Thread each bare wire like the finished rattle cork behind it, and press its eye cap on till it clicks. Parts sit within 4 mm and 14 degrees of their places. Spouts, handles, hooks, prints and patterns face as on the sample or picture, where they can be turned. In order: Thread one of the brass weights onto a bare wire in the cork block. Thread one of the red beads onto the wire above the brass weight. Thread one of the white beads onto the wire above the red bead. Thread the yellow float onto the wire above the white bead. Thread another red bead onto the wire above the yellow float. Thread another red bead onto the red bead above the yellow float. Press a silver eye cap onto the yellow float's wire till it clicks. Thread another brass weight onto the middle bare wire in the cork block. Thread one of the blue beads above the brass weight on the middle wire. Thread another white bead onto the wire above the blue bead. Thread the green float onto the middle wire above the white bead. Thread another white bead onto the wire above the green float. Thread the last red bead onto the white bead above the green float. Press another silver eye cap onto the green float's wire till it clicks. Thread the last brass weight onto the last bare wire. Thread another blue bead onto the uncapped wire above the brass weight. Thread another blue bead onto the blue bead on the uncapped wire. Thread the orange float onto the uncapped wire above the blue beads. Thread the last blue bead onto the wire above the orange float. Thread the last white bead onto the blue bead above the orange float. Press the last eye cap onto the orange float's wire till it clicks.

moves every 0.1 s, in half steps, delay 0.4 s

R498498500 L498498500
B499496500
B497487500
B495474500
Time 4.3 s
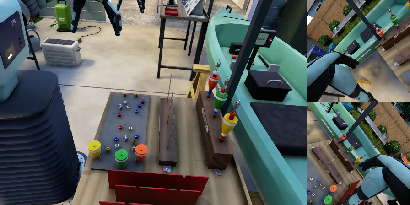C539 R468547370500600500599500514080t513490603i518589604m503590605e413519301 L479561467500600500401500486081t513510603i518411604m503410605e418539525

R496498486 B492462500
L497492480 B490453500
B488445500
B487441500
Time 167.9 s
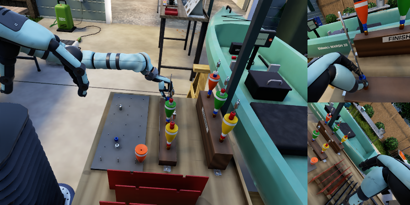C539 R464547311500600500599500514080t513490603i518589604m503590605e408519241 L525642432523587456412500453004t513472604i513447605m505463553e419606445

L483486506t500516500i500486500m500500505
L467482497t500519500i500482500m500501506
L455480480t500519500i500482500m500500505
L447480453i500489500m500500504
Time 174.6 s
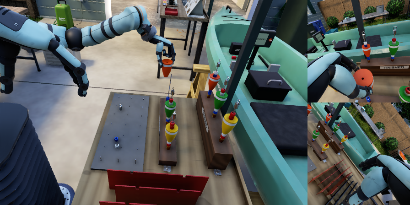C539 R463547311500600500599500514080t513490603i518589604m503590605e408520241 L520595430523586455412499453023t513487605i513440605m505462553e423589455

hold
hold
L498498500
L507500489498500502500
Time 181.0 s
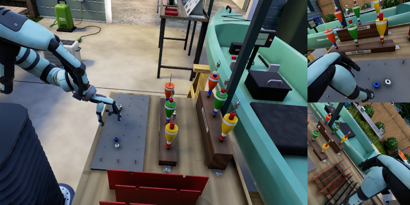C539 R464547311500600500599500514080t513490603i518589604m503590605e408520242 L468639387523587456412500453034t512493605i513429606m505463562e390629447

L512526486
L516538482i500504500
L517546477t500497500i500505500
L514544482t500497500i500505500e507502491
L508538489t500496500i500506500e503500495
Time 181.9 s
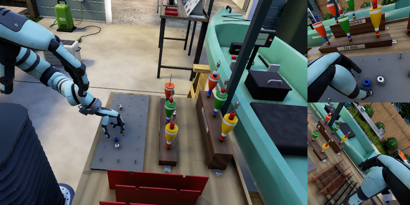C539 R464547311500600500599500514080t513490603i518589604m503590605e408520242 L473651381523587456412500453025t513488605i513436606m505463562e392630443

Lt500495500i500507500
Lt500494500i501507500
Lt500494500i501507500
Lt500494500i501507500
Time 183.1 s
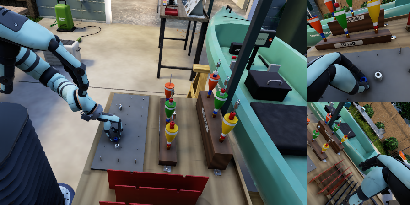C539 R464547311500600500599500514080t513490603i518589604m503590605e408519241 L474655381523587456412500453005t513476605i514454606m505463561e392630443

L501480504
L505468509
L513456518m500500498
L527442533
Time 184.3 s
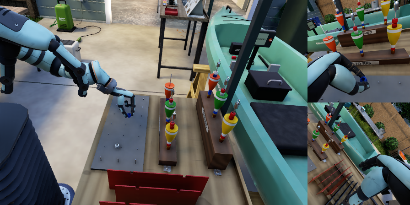C539 R464547311500600500599500514080t513490603i518589604m503590605e408520241 L487634396523587456412500453005t513476604i514454606m505462553e401621450

L556446567500498498500
L556448567
L558450567
L560454564
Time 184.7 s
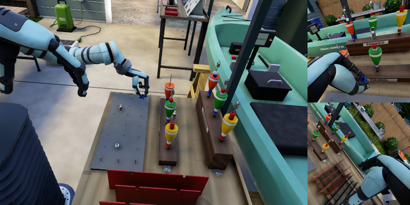C539 R463547311500600500599500514080t513490603i518589604m503590605e408520241 L498623409523587456411499453005t513476604i514454606m505462553e408611456

L557460561
L549470548
L537480533
L519490518
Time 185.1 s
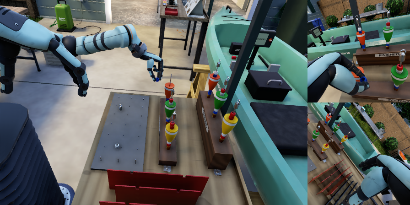C539 R463547311500600500599500514080t513490603i518589604m503590605e408520241 L513610425523587456412500453005t513476604i514454606m505462553e415600458

hold
hold
hold
hold
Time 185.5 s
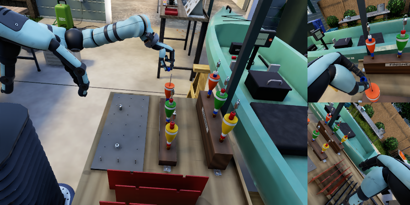C539 R464547311500600500599500514080t513490603i518589604m503590605e408520241 L523605435523586455412499453005t513476604i514454606m505462553e421591455

hold
L500498500
Lt502488497
hold
hold
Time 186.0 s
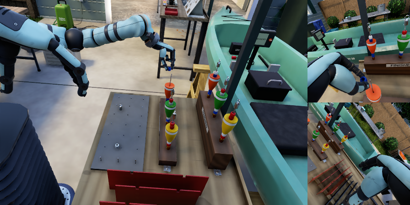C539 R463547311500600500599500514080t513490603i518589604m503590605e408520241 L523605435524587456412500453005t513476604i514454606m505462553e422591455

L507500489
L515502478
L512504482
L503504493
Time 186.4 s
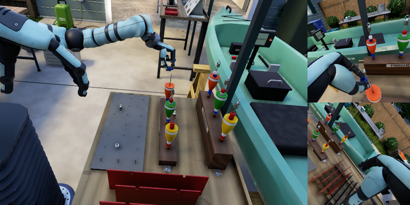C539 R464547311500600500599500514080t513490603i518589604m503590605e408520241 L524605435524587456412500453005t513475605i514454606m505462553e422591455

L496508501
L494516501
L496526501
L498536500
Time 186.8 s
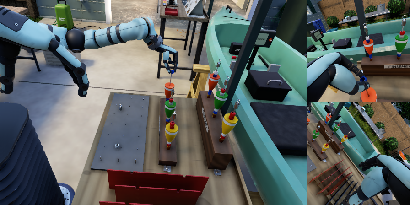C539 R464547311500600500599500514080t513490603i518589604m503590605e408520241 L526606432524587456412500453005t513475605i514454606m505462553e424590452

L498546500
L498550500
L498538500
L496522501
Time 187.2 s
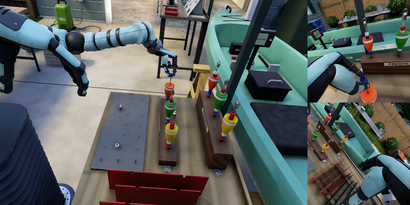C539 R463547311500600500599500514080t513490603i518589604m503590605e408520241 L526612432524587456412500453005t513475605i514454606m505462553e423592452

L496506499
L498500498
hold
hold
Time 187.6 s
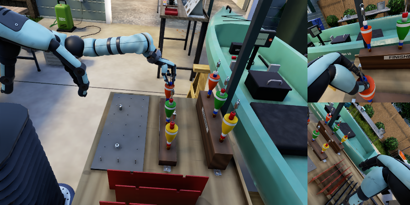C539 R464547311500600500599500514080t513490603i518589604m503590605e408520241 L526621432524587456412500453005t513475605i514454606m505462553e422597450

L496498501t501491498i501509497
L496496503t500497499i500503499
Lt500501500i500499500
Lt500501500i500499500
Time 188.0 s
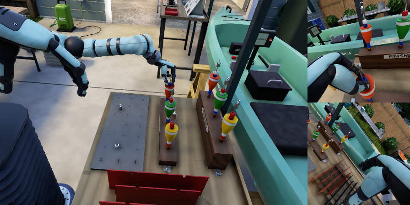C539 R463547311500600500599500514080t513490603i518589604m503590605e408520241 L526622432524587456412500453005t514475605i514454606m505462553e422597450

L496496503t500502500i500498500
L494492503t500502500i500498500
L488488504t500506500i500493500m500500501
L480484503t499510500i499486500m500499503
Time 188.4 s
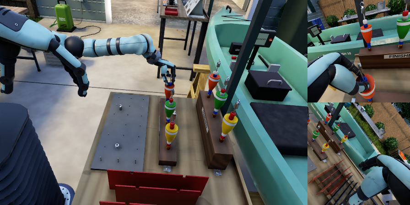C539 R464547311500600500599500514080t513490603i518589604m503590605e408520241 L526622432524587456412500453007t514477605i514452606m505462553e422597451

L462484491t499510500i499485500m500500504
L444490476t499505500m500501506
L429502456t500500499m500502506
L422514436t500498500i500499500
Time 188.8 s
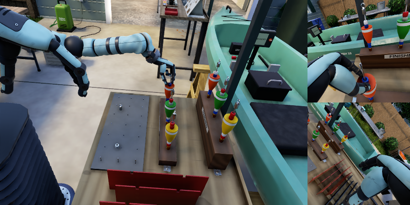C539 R464547311500600500599500514080t513490603i518589604m503590605e408520241 L524621433524587456412500453013t514481605i514448606m505462554e421597452

L423524428t500499500m500500503
L425530424
L428534421i500500499
L432538421
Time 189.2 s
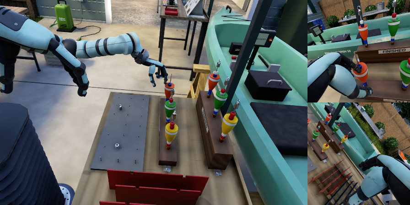C539 R463547311500600500599500514080t513490603i518589604m503590605e408520241 L512620426524587456412501452025t513487604i513435606m505463560e413603457

L434540420e475538477
L436540422e476538473
L438542422
L440544422
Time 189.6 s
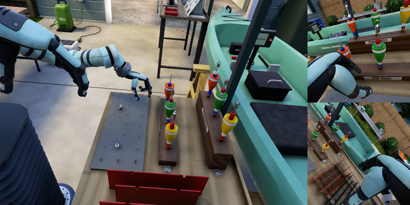C539 R463547311500600500599500514080t513490603i518589604m503590605e408520241 L496628409524587456412501452024t513486605i513436605m505463562e405613456

L445544423
L449544428
L460540443
L474532461
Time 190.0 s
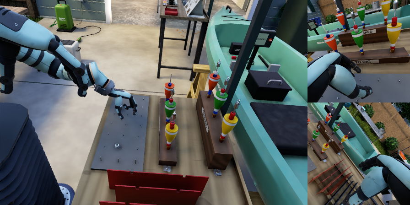C539 R463547311500600500599500514080t513490603i518589604m503590605e408520241 L484636394524586456412501452024t513486605i513435605m505463562e399623449

L487518482
hold
hold
L498498502
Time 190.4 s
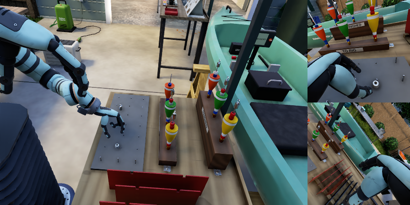C539 R463547311500600500599500514080t513490603i518589604m503590605e408519242 L473647377524587456412500453024t513486605i513435605m505463562e393631439

L500500500t500497500i500502500
L507510491t500495500i500504500e512494500
L514518484t500495500e517494494
L514520488t500495500i500504500
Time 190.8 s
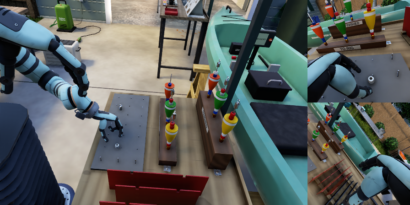C539 R464547311500600500599500514080t513490603i518589604m503590605e408519242 L472649376524587456412500453024t513486605i513435605m505463562e392632438

L511518490t500495500i500504500
L505512493t500496500i500504500
L500506498t500495500i500504500
L498502500t500496500i500504500
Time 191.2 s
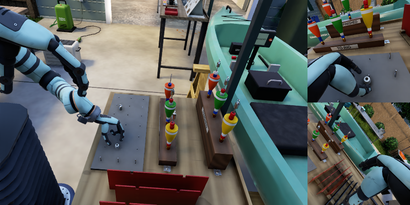C539 R463547311500600500599500514080t513490603i518589604m503590605e408519242 L474652374524587456412500453018t513482605i513439605m505463562e394631437

Lt500496500i500504500
Lt500495500i500504500
Lt499495500i500504500
Lt499495500i500504500
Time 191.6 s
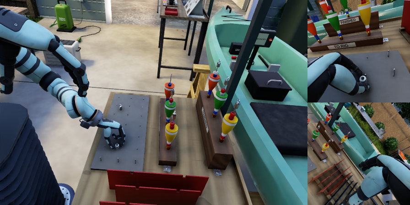C539 R463547311500600500599500514080t513490603i518589604m503590605e408520241 L475655372524587456412500453011t513477605i513443605m506463562e395632436

Lt500498499i500501500
Lt501494498i501505498m500500499
Lt501490497i501509497m500500497
Lt502490497i502510497
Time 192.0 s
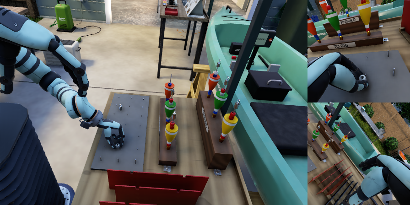C539 R464547311500600500599500514080t513490603i518589604m503590605e408520241 L475655372524587456412500453005t513472605i513447605m506463562e395632436

L500490502t501490497i501510497m500500497
L501480506i502510497m500500497
L506466513t501490497
L514454524m500500497
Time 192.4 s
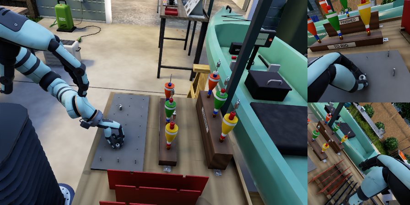C539 R464547311500600500599500514080t513490603i518589604m503590605e408520242 L475656372524587456412500453003t513471604i513448605m506463561e395632436

L526442541e526476525
L536434555
L544430565m500500498
L546432570
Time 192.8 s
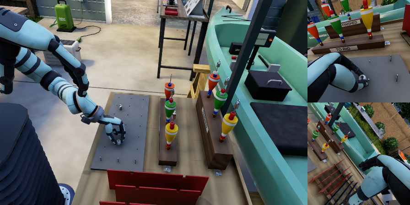C539 R463547311500600500599500514080t513490603i518589604m503590605e408520242 L477650374524587456412500453003t513471605i514448605m506463557e396631436

L547438574
L549440574m500499498
L551442574
L551444574e527448535
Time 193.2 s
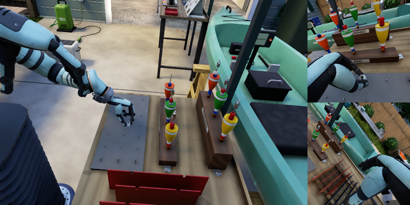C539 R464547311500600500599500514080t513490603i518589604m503590605e408519241 L486637387524587456412500453003t513471605i514448605m506463555e401625442

L551446576
L553446575
L553450575
L555452575t503490497i501510497
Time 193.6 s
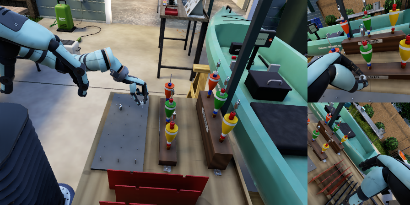C539 R463547311500600500599500514080t513490603i518589604m503590605e408520241 L497624403523587456412500453003t513471605i514448605m506462553e408616450

L557454575
L556458569
L548470554
L536482539
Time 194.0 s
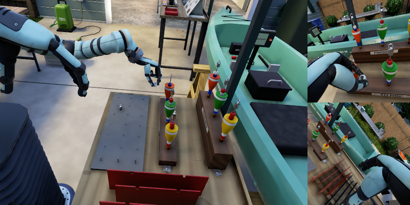C539 R463547311500600500599500514080t513490603i518589604m503590605e408519241 L508614418523587456412500453003t513471605i514448605m506462553e414604455

L519490520
hold
Lt500489496
hold
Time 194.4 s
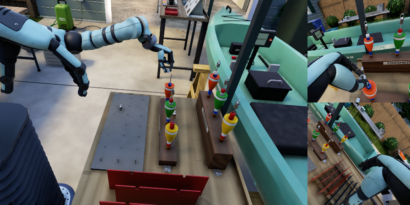C539 R464547311500600500599500514080t513490603i518589604m503590605e408519241 L521606432523586455412499453003t514471605i513448605m506462553e420594455

L500498498
L504500487
L507502477
L504504483
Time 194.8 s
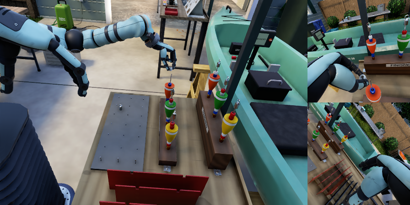C539 R463547311500600500599500514080t513490603i518589604m503590605e408519241 L523605435524587456412500453003t514471605i513448605m506462553e422592454

L499506494
L498510498
L498514500
L496522501
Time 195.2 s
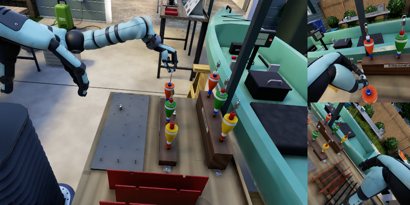C539 R464547311500600500599500514080t513490603i518589604m503590605e408519241 L525606432524587456412500453003t513470604i513448605m506462553e423592452

L496530501
L498534500
L498534500
L498526500
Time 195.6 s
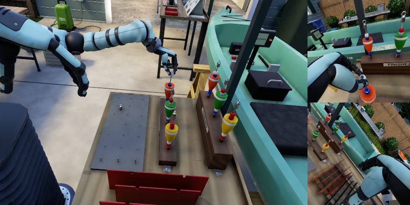C539 R463547311500600500599500514080t513490603i518589604m503590605e408519241 L525609432524586456412500453003t513470604i513448605m506462553e423593452

L498516500
L496506501
hold
hold
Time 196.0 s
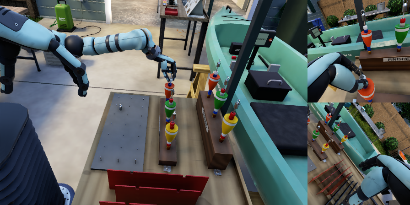C539 R464547311500600500599500514080t513490603i518589604m503590605e408519241 L525617432524587456412500453003t513470604i513448605m506462553e422596451

Lt501491497
hold
Lt501493498i501508498
Lt500497499i500503499
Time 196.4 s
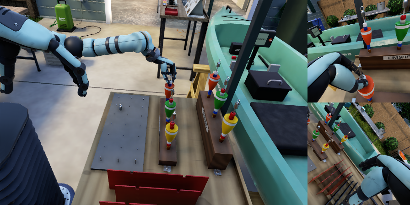C539 R463547311500600500599500514080t513490603i518589604m503590605e408519241 L525619432524587456412500453003t513470604i513448605m506462553e421597451

L496496503t500501500i500499500
Lt500501500i500499500
Lt500502500i500498500
L496494503t500502500i500498500
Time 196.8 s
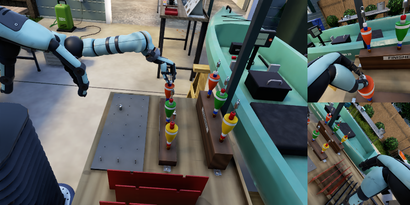C539 R463547311500600500599500514080t513490603i518589604m503590605e408519241 L525619432524587456412500453003t513470604i513448605m506462553e421597451

L495494505t500507500i500495500m500501501
L489492506t500508500i500495500m500501504
L481488507m500500505
L464488505503496504500m500500505
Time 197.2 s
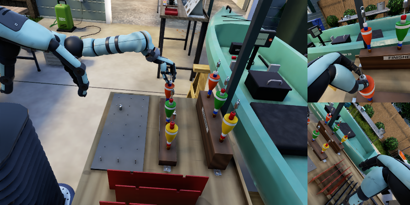C539 R464547311500600500599500514080t513490603i518589604m503590605e408519241 L525619432524587456412500453006t513473604i513446605m506462553e421597451

L445490498507490507500m500500505
L424496489512484510500
L411504482514478514500m499501503
L406514481515474518500
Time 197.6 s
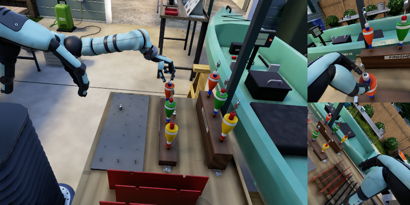C539 R464547311500600500599500514080t513490603i518589604m503590605e408519241 L522618433524587456412500452016t513480604i513441605m506463557e420598453

L406524479517474518500m500500501
L408532479517474518500m500500501
L412536480517474520500
L415544484517474520500e484534484
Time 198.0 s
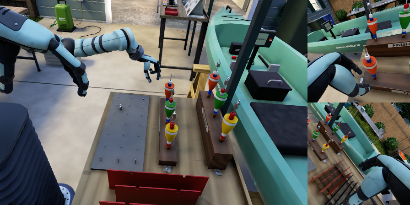C539 R463547311500600500599500514080t513490603i518589604m503590605e408519241 L507618432522591466418498442016t513481604i513440605m505463561e412603458

L418550489517474520500
L422556493517474520500
L432560493515476518500
L451556497512480514500
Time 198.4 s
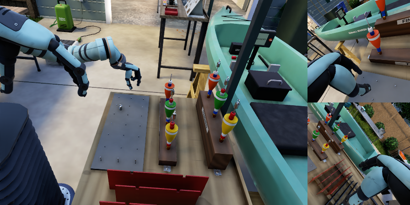C539 R463547311500600500599500514080t513490603i518589604m503590605e408519241 L485626428514598483434497425016t513481604i513440605m505464562e406610458

L469544498512484510500
L484524498e489524467
L494506499e496510484
Le501500496
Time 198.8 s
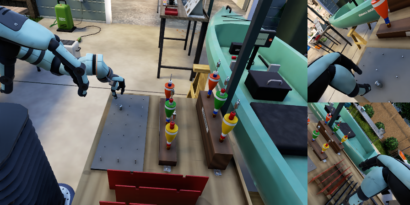C539 R463547311500600500599500514080t513490603i518589604m503590605e408520241 L469639427504600496449498414016t513481604i513440605m505464562e400620452

hold
hold
L512512498500498500500t500497500i500503500
L526524496t500495500i500505500e529470522
